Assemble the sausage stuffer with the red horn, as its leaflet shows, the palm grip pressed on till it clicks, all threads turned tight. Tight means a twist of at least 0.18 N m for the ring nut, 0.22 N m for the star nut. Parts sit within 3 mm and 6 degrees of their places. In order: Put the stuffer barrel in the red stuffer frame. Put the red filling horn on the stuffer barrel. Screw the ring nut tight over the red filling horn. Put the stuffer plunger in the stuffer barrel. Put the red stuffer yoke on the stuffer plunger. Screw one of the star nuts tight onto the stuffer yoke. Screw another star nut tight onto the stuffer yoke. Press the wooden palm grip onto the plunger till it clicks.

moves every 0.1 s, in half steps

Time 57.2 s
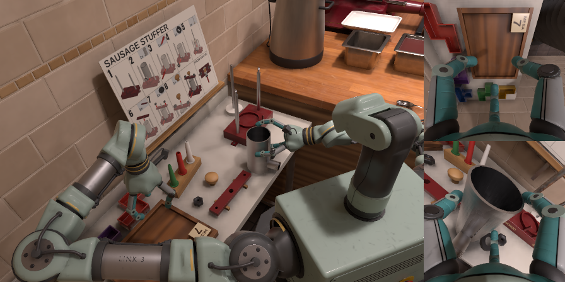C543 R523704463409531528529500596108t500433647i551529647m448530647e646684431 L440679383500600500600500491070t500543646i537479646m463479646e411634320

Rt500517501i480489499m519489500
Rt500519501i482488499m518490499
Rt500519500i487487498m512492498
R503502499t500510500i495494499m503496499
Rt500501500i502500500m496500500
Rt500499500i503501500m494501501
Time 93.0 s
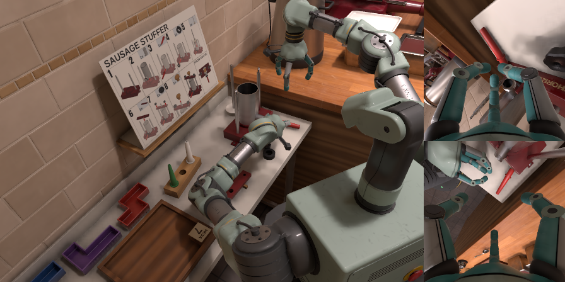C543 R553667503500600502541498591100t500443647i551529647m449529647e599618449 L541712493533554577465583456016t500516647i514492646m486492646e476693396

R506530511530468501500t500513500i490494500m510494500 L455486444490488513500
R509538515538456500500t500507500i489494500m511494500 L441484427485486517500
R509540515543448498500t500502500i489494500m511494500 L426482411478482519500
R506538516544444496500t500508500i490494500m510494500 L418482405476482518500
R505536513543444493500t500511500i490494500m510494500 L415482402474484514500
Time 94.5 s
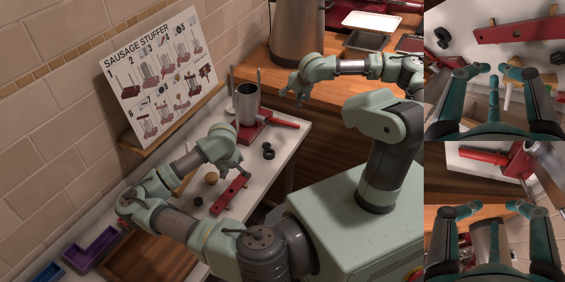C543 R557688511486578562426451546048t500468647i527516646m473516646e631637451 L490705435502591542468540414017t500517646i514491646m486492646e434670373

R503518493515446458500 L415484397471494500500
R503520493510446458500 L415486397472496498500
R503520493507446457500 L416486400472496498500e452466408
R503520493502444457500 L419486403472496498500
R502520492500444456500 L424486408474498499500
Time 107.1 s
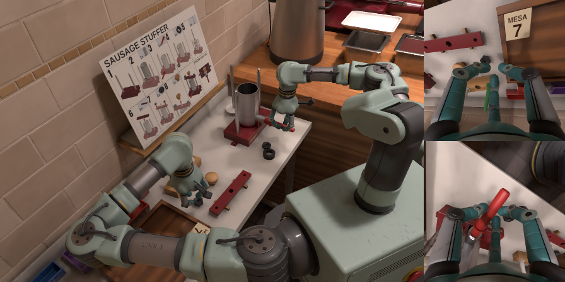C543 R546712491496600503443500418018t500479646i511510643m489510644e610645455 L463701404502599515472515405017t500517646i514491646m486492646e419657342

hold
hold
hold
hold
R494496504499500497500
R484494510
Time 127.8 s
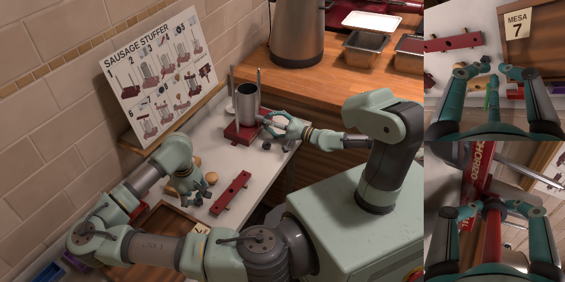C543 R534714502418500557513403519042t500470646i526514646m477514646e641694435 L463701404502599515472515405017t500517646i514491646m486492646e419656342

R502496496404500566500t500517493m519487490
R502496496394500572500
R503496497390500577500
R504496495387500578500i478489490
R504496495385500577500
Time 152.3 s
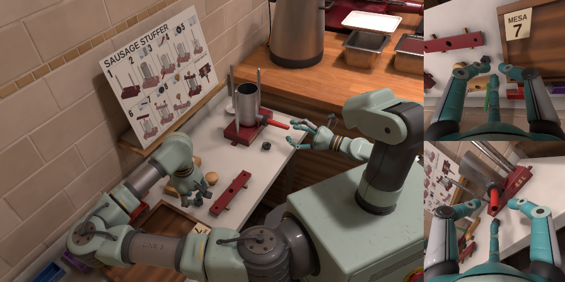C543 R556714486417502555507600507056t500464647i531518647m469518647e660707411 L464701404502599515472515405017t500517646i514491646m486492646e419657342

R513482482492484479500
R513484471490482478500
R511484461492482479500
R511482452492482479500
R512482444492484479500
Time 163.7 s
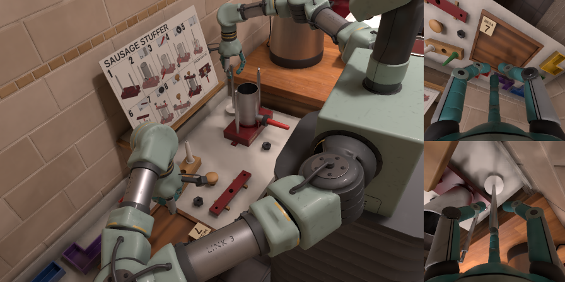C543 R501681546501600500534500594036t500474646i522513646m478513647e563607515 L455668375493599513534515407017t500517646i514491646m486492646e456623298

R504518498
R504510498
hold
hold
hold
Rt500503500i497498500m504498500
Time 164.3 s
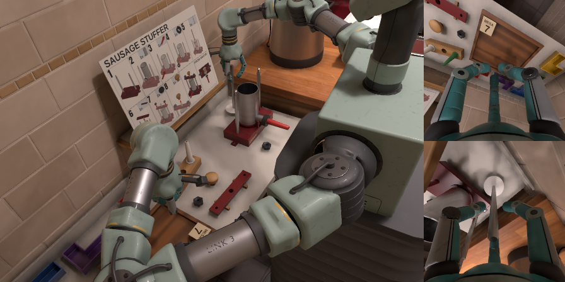C543 R501685546500600500535500594036t500474646i522513646m478513647e563609515 L455668375493599513534515407017t500517646i514491646m486492646e456623298

R502498497t500504500i496498500
Rt500504500i496498500m505497500
Rt500504500i496498500m505497500
Rt500504500i496498500m505497500
Rt500504500i496498500m505497500
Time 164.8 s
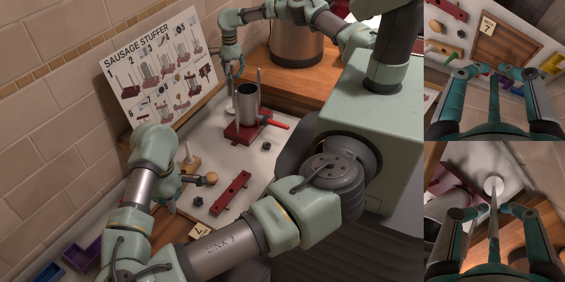C543 R501685546500600500535500594021t500481646i517510647m485509647e563609515 L455668375493599513534515407017t500517646i514491646m486492646e456623298

Rt500504500i496497500m505497500
Rt500504500i496497500m505497500
Rt500504501i496497500m505497500
Rt500504500i495498500m505497499
Rt500499500i495498500m501500499
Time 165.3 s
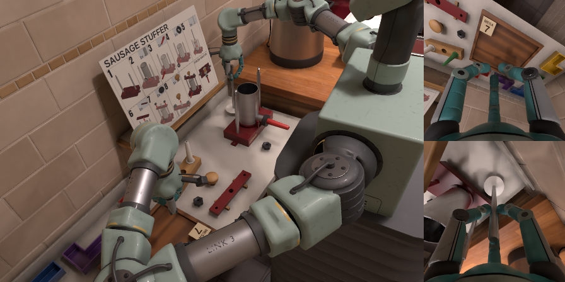C543 R501685546500600500535500594011t500485647i512507647m489506648e563609515 L455668375493599513534515407017t500517646i514491646m486492646e456623298

Rt500502499i498499499m504498498
Rt500512494i487492491m515491490
Rt500520490i478487484m525485483
Rt500520489i478487484m525485482
hold
R501492498t500518490
R501480498
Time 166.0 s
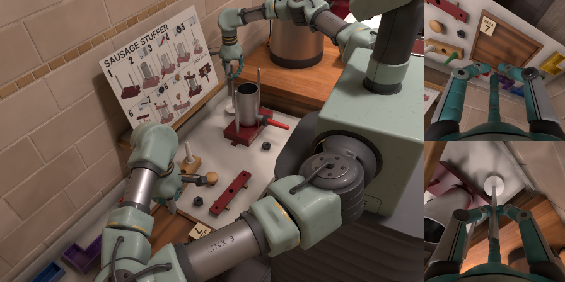C543 R501685546500600500535500594008t500487646i510505646m491506647e563609515 L455668375493599513534515407017t500517646i514491646m486492646e456623298

R501464498
R502454497t500521488i476486482m526483480
R505456496t500523486i473485478m529482476
R503466495t500525484i471483475m531481473
R502476497
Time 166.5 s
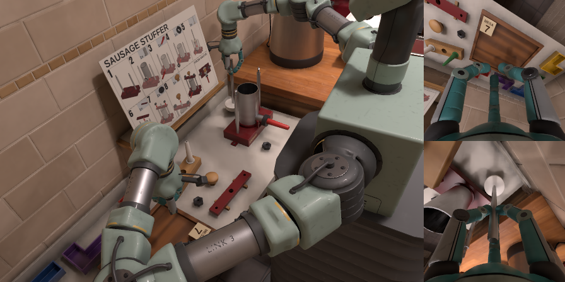C543 R501678546500600500535500594007t500487646i510505646m491506647e564605515 L455668375493599513534515407017t500517646i514491646m486492646e456623298

Rm531480473
hold
hold
hold
hold
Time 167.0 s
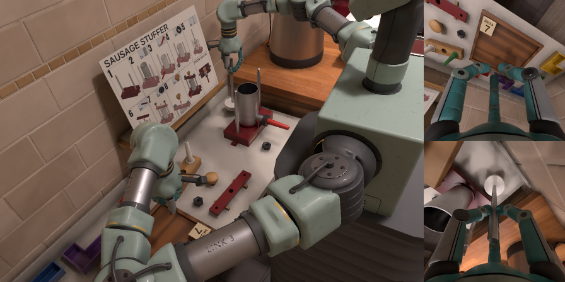C543 R501678546500600500535500594007t500487646i510505646m491506647e564605515 L455668375493599513534515407017t500517646i514491646m486492646e456623298

hold
hold
R503492495
hold
hold
hold
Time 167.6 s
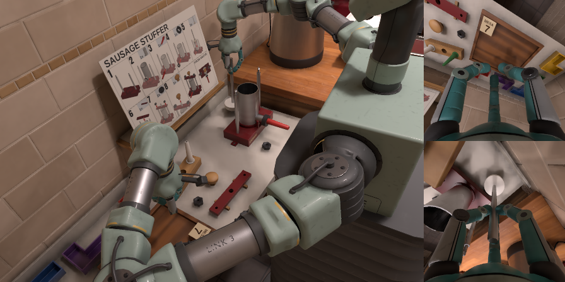C543 R501678546500600500534500594007t500487646i510505646m491506647e564605515 L455668375493599513534515407017t500517646i514491646m486492646e456623298

R506482494502492501500
R510468492505484503500
R514450490507472504500i470484475m530479473
R518436488509462504500
R520420485511450505500e538460504
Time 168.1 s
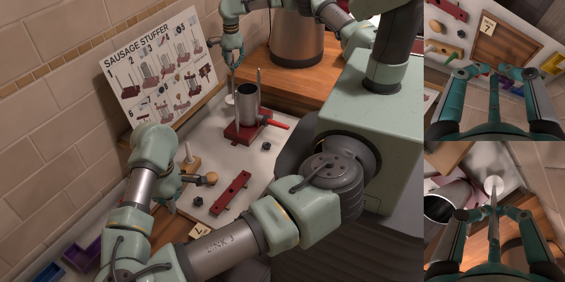C543 R503672545498600503521497598007t500487646i509505646m491506647e569601516 L455668375493599513534515407017t500517646i514491646m486492646e456623298

R524408482514442504500
R522402481515436503500
R522402478514432500500
R519406479516432498500
R517410478514430497500
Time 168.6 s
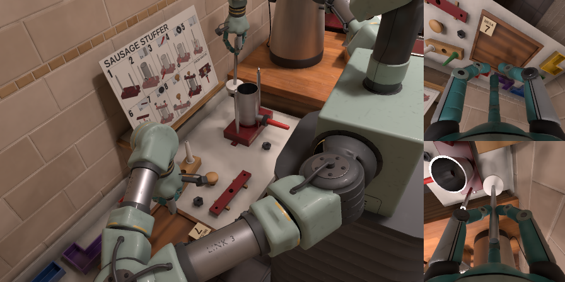C543 R507653541493599512475487596007t500487646i509505646m491505647e580593517 L455668375493599513534515407017t500517646i514491646m486492646e456623298

R517414475512432496500
R516420472512430493500
R516426470508430491500
R513432466507430490500
R513440458503432488500
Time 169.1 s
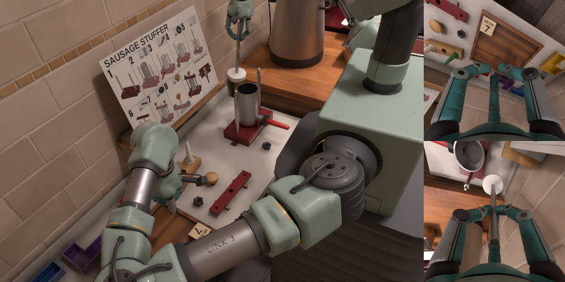C543 R509638537490598515434482573007t500487646i509505646m491506647e585588516 L455668375493599513534515407017t500517646i514491646m486492646e456623298

R513448451502432487500
R516460441498434484500
R516468433494436484500
R517478432490444483500
R516486436488454485500
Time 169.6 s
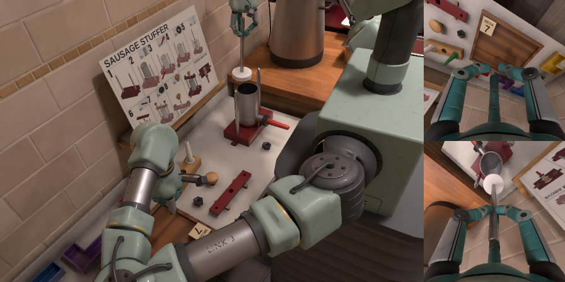C543 R512629524495599509405492529007t500487646i509505646m491506647e585584515 L455668375493599513534515407017t500517646i514491646m486492646e456623298

R517494446488466489500
R513496458491476492500
R509498472493486496500
R507496483495492497500
R504496491
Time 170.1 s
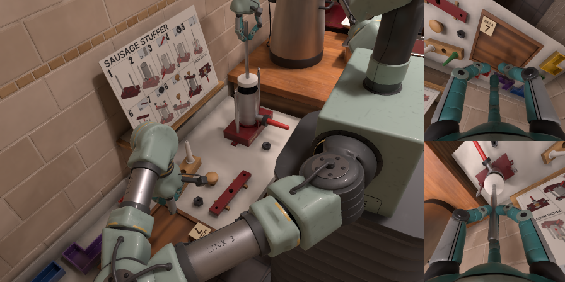C543 R515629516500600502401499512007t500487646i509505646m491506647e585583514 L455668375493599513534515407017t500517646i514491646m486492646e456623298

hold
hold
hold
hold
R503506495502500501500
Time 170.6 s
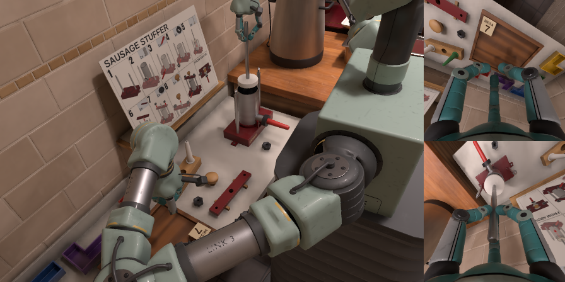C543 R515629516500600501401500511007t500487646i509505646m491506647e584583514 L455668375493599513534515407017t500517646i514491646m486492646e456623298

R503516495
R503524495504500501500
R503522495
R502520497i471484476m530478473
R502516497
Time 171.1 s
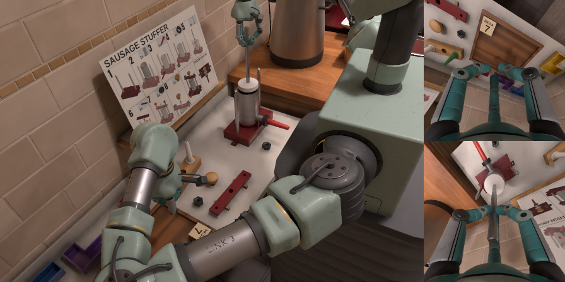C543 R515634515500600503401500511007t500487646i509505646m491505647e585586515 L455668375493599513534515407017t500517646i514491646m486492646e456623298

R502514497
R502512497
R502508497
R501504498
hold
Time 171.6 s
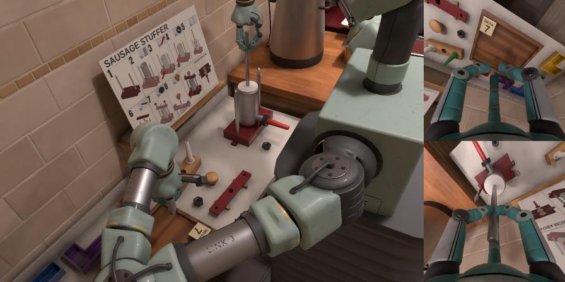C543 R515638515500600503401500511007t500487646i509505646m491505647e585588516 L455668375493599513534515407017t500517646i514491646m486492646e456623298

hold
hold
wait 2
R502514497
R502536497
R504564498
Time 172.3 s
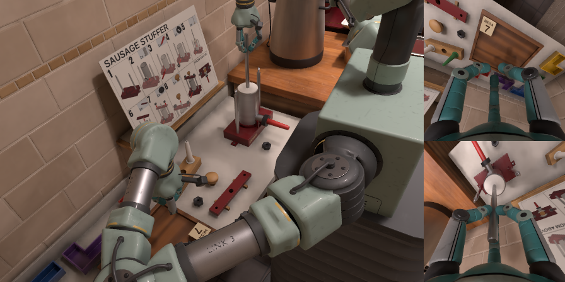C543 R515641515500600503401500511007t500487646i509505646m491505647e585590516 L455668375493599513534515407017t500517646i514491646m486492646e456623298

R504578498502500501500
R504586498
R502588497
R502590497
R502588497
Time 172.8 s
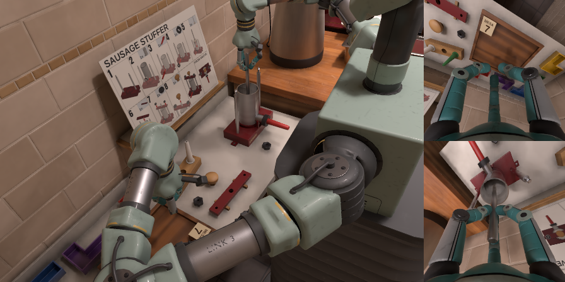C543 R515657515500600504401499511007t500487646i509505646m491505647e586600519 L455668375493599513534515407017t500517646i514491646m486492646e456623298

R502576497
R501560498
R501542498t499525485i472483477m530478472
R504528498
R502516497
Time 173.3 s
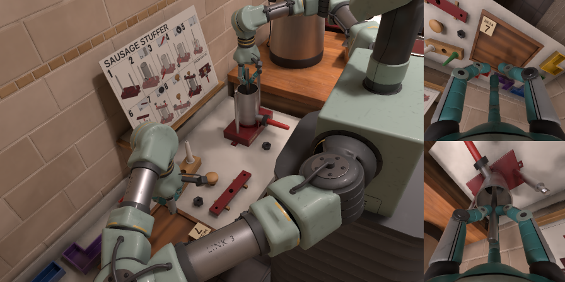C543 R515673515500600504401499511007t500487646i509505646m491505647e585607520 L455668375493599513534515407017t500517646i514491646m486492646e456623298

R502508497
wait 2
Rt499519489i478487484m524483481
Rt500507497i492495496m509493495
R503498499t500499500i501500500m499500500
R504496498t500498500i502501500m498501500
R504482498t500497499i503501499m498501499
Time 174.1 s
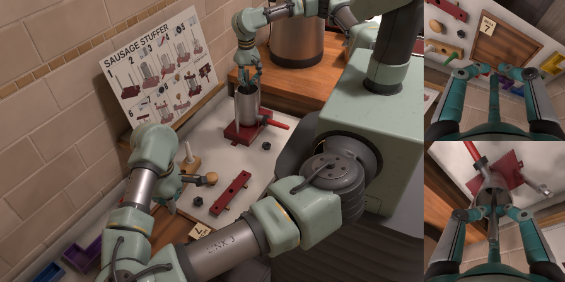C543 R515674515500600504401499511011t500485647i511506646m489506648e585608520 L455668375493599513534515407017t500517646i514491646m486492646e456623298

R504466498t500496499i503502499m497501499
R501442498t500490500i510506500m489507499
R502430497t500493501m488507499
R501428498t500495501m493505500
R501438498i503502501
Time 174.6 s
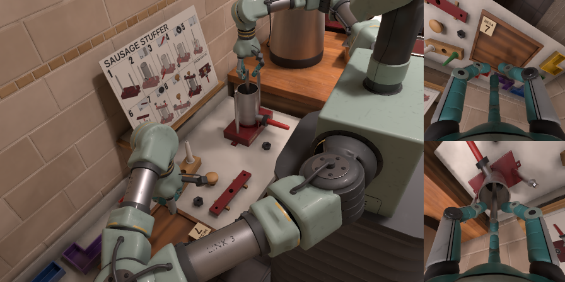C543 R515664515499600504401499511033t500476647i520511646m478513646e586602519 L455668375493599513534515407017t500517646i514491646m486492646e456623298

R501452498
R501466498
R503478499m501499500
R503486499
hold
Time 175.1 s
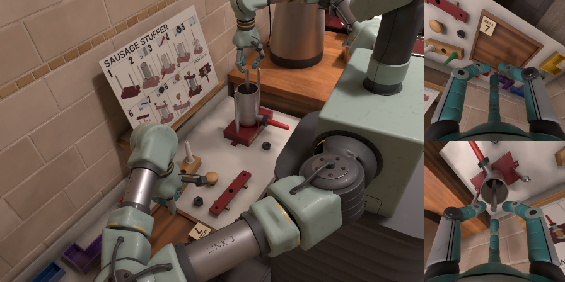C543 R515657515500600504401499511034t500475647i522512647m478513646e586599519 L455668375493599513534515407017t500517646i514491646m486492646e456623298

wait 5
R502498501
hold
hold
R501498498
hold
R502498497
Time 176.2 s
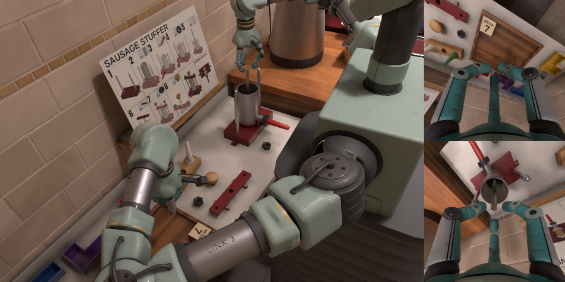C543 R515657515500600504401499511034t500475647i522512647m479512646e586599519 L455668375493599513534515407017t500517646i514491646m486492646e456623298

R498500489500494500500t500492500i507504500m493504500
R491502477501482498500t500484500i514508500m486508500
R481508456501466498500t500483500i516509500m484509500
R473516436502450497500
R467524420502438497500
